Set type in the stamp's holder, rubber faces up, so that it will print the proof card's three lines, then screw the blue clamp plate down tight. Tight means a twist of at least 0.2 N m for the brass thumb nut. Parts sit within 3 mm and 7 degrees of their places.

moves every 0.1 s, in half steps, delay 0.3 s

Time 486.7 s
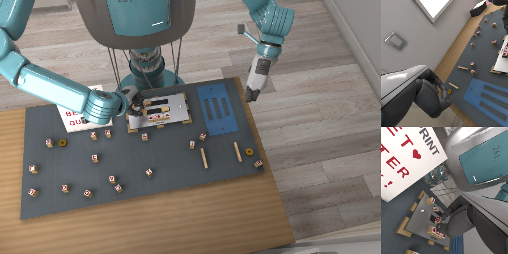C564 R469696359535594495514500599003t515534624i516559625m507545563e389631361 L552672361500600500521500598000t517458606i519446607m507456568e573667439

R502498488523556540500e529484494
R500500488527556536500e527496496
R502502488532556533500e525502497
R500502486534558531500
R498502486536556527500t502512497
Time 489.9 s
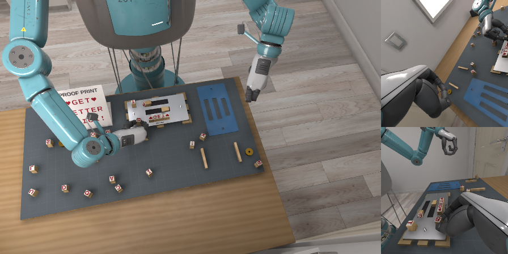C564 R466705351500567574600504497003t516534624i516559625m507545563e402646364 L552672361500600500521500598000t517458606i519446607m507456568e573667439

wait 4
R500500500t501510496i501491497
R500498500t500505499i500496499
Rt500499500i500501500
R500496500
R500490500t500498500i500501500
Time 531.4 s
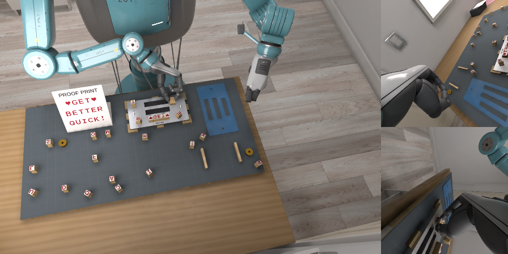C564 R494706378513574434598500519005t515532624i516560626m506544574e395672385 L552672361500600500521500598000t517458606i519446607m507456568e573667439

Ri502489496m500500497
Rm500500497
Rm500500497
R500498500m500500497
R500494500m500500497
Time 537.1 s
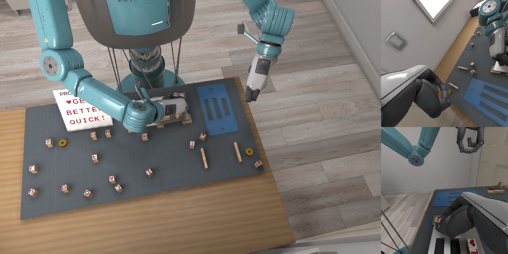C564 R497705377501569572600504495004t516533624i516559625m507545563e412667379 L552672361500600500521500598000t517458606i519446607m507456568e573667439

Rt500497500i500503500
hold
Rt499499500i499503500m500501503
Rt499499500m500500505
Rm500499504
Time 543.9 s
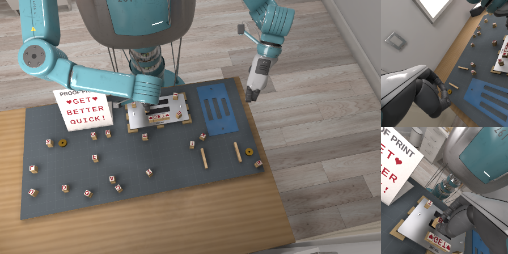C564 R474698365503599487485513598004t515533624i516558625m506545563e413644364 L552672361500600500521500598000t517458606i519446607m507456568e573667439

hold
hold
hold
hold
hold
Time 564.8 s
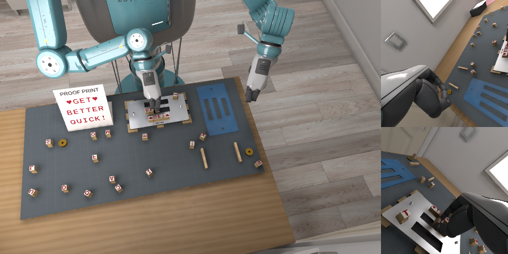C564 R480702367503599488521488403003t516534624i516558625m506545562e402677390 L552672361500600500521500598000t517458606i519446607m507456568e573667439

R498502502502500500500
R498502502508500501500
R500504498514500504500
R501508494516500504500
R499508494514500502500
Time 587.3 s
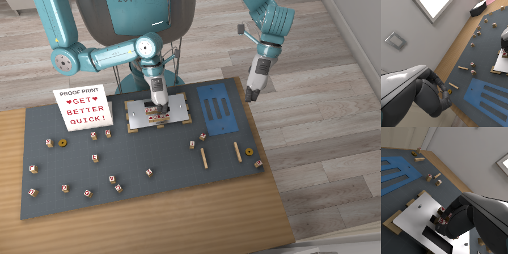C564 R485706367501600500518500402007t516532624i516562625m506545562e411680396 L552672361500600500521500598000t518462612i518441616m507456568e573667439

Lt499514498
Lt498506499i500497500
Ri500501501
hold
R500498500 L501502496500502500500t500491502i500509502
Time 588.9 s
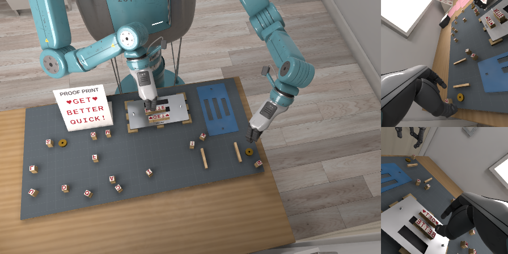C564 R475691361501600500526500403010t516530624i515564625m506544570e403676389 L561690334512599489571499571027t515483625i515426625m507456574e569660423

R393464440500478500500m500500502 L504518484496510497500t500499500i500502500
R393464440500478500500 Lt500498500i500502500
R393462440500478500500m500499501 Lt500492499i500506499m500500499
R397464443500478500500 L500502500t500499500i500501500m499500501
R406468448500482500500 Lt500495499i500505499m499500500
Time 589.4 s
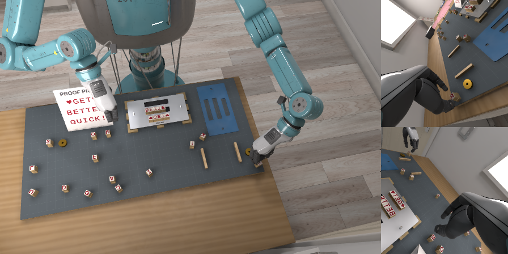C564 R447682346501600500545500411011t515529625i515564625m506544573e374667387 L566702321512597478588500548015t515475624i516434625m507456574e562651407

R431476462500486500500 Lt500502501i500497501m500500501
R457484478500490500500
R479494489
hold
hold
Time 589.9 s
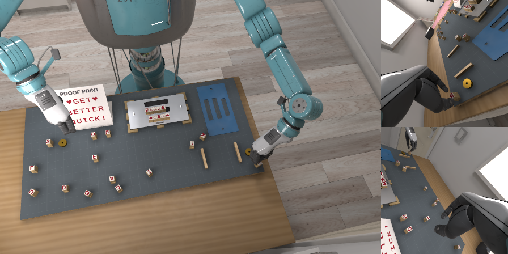C564 R423673332501600500560500420010t515529625i515564625m507543574e354653391 L566702321512597478588500548009t515471624i516437625m506457574e562651407

hold
L502502500
L506504503500502500500
L504506501
L502510500
L500516500
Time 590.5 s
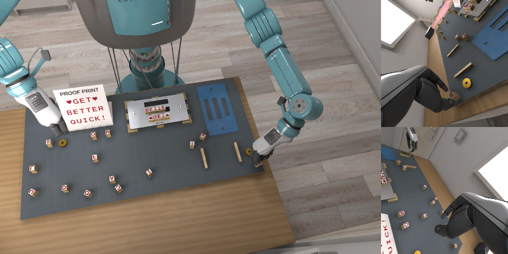C564 R420672331500600500562500421010t515529625i515564625m507543574e353652392 L566702321512597478588500548013t515473625i516434626m507456574e562651407

L500518500
L500516500
L500510500
hold
hold
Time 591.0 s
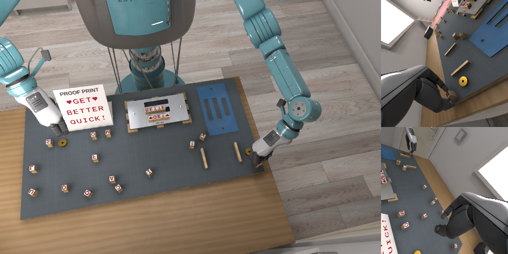C564 R420672331500600500562500421010t515529625i515564625m507543574e353652392 L566706321512597478588500547013t515473625i516434626m507456574e561650406

hold
Lt500493500i500506500
hold
Lt500493500i500506500
Lt500495499i500505499
L500496500t500492497i501509497m500500498
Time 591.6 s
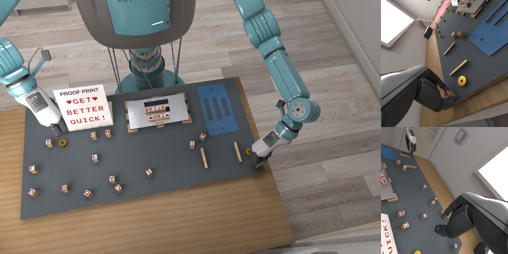C564 R420672331500600500562500421010t515529625i515564625m507543574e353652392 L566707321512597478588500547008t515470625i516437626m507456574e561651406

L500488500t501490496i502511496m500500497
L500474502t500493497i501508497m500500497
L498460502t501491497i501508497m500500497
L487460508500492500500t501488496i502511496m500500497
L462468523498482502500i502512496m500500497
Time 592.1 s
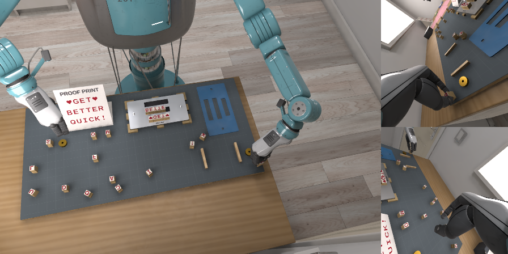C564 R420672331500600500562500421010t515529625i515564625m507543574e353652392 L566705321512597477588500547003t515466624i516441625m507456572e561651406

L440482538498470502500t501488497m500500497
L420492549497462504500m500500497
L405500557497456506500
L396502564495452505500m500500497e474570571
L387500567495448505500e453570562
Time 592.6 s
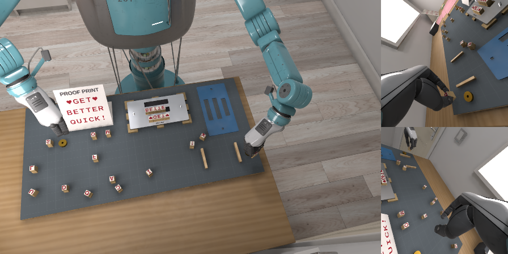C564 R420672331500600500562500421010t515529625i515564625m507543574e353652392 L557697327516596479580500560002t515466624i516441625m507456568e565659416

L385498568495446505500e434566551
L385498566495444503500t502488496m500499498
L387498567493444503500
L387498567494444501500
L387500569496444501500e418526508
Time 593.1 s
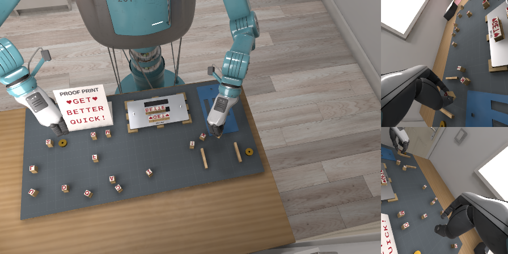C564 R420672331500600500562500421010t515529625i515564625m507543574e353652392 L530697344521596483545506589002t515466624i516441625m507456564e556677434

L389500567496446499500e430512494
L400506560494450499500e419510498
R500500500 L414512552496458499500
L443518534498472500500
L469524518498484498500
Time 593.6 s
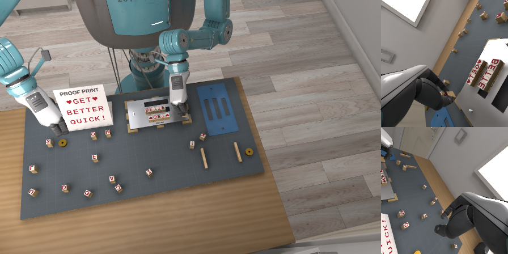C564 R420672331500600500562500421010t515529625i515564625m507543574e353652392 L501697362526596490497511599003t515465624i516441625m507455563e533687439

L489522506
L496516501500500500500
hold
hold
hold
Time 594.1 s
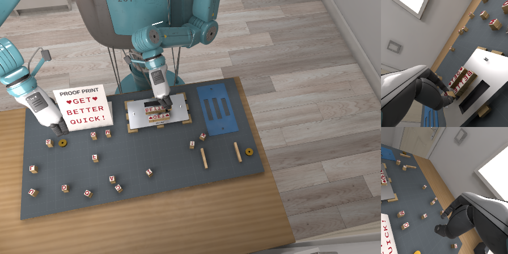C564 R420672331500600500562500421010t515529625i515564625m507543574e353652392 L490702369529596493478514597003t515465624i516441625m507455563e519688442

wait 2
L500500498502500500500
L497500495510500503500
L493502493515498506500e490494474
L493504495513498506500e498492471
L496504497e509494479
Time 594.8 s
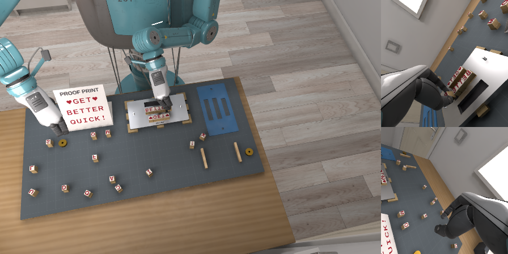C564 R420672331500600500562500421010t515529625i515564625m507543574e353652392 L490703368528596494479512597003t515465624i516441625m507455563e520688442

L498504502504500503500e508496489
L499504504504500501500
L500504500508500501500
R500500500 L501504496514500504500e499494482
L501506494516500504500
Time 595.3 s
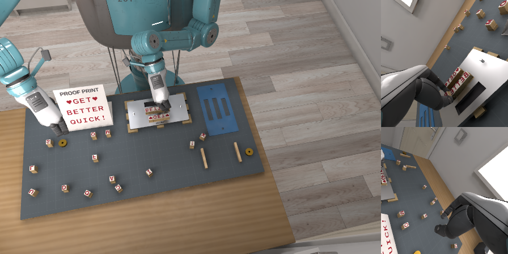C564 R420672331500600500562500421010t515529625i515564625m507543574e353652392 L488704368524597502477503597003t515465624i516441625m507455563e520687437

L501508494514500504500e505492477
L501508496510500501500e507494481
L503508496506500501500
hold
hold
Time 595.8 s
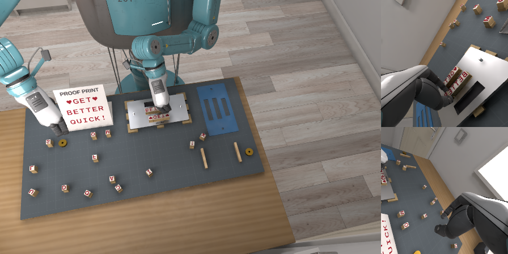C564 R420672331500600500562500421010t515529625i515564625m507543574e353652392 L489705368522597513477492597003t515465624i516441625m507455563e520686433

hold
Lt501492498i501509497
Lt500498499i500502499
L500504502t500501500i500499500
Lt500501500i500498500
Lt501501500i500497500
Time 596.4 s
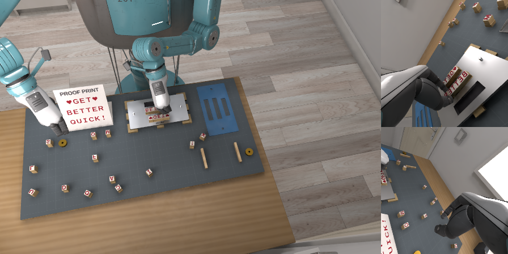C564 R420672331500600500562500421010t515529625i515564625m507543574e353652392 L489706367522597514477491597003t515466624i516441625m507455563e520685432

Lt500502500i499497500
Li499495500
Lt500502500
Lt500501500i499494501
Li499493501
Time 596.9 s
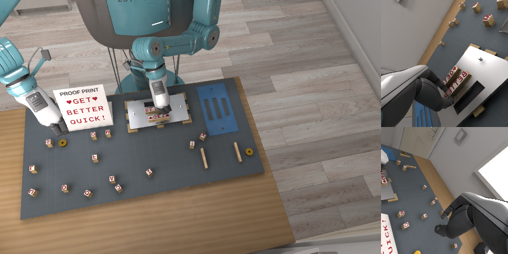C564 R420672331500600500562500421010t515529625i515564625m507543574e353652392 L489706368522597514477491597007t515469624i516440625m507455563e520685432

hold
Li499492502
hold
L500504500i499492502
Li499492501
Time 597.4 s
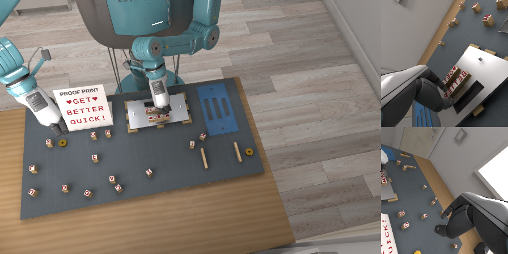C564 R420672331500600500562500421010t515529625i515564625m507543574e353652392 L489706368522597514477491597009t515471624i516439624m507455563e520685432

hold
Li499492501
hold
hold
hold
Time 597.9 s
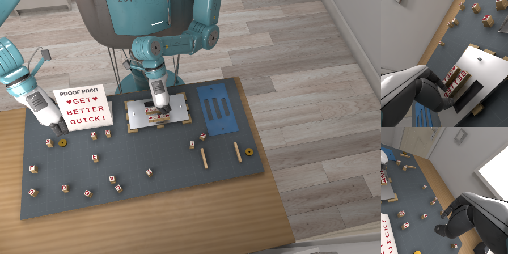C564 R420672331500600500562500421010t515529625i515564625m507543574e353652392 L488706368522597514477491597010t515471624i515437625m507455563e520685432

L503502496
L503500496
L503498496i499492501
L500494498e503496490
L500490498e508494485
L502484498e510492483
L502480498i500497500e509490481
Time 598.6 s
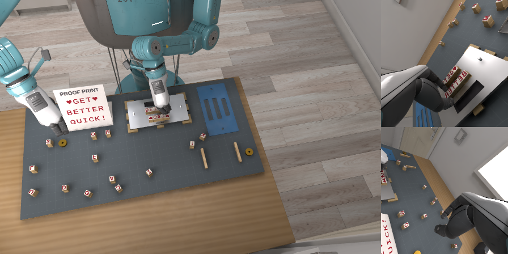C564 R420672331500600500562500421010t515529625i515564625m507543574e353652392 L489705368522597514478491597011t515471624i515435626m507455563e520685432

L503482496500500502500i500499500
L507486491499502504500i501503500m500501503
L522490471496508512500i501505500m500501506
L540492449493514521500
L557496429489518531500e571492496
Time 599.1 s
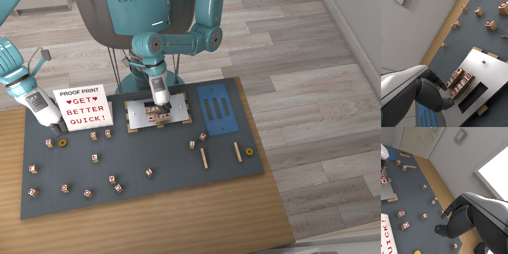C564 R420672331500600500562500421010t515529625i515564625m507543574e353652392 L489701367521597514478490597013t515471624i515430626m507455563e522684428

L567498417487520536500m500502504e598478490
L572500409488522541500m499501504e596472490
L569500411490522541500
L560506424493518535500m500500502
L549512440494514527500m500499502
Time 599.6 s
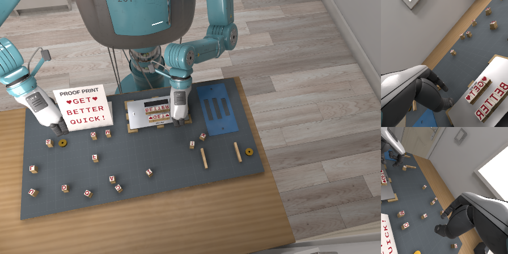C564 R420672331500600500562500421010t515529625i515564625m507543574e353652392 L501700351499600505494495600010t515471624i516435626m507457570e536681427

L529514464495508518500
L514512484
hold
hold
hold
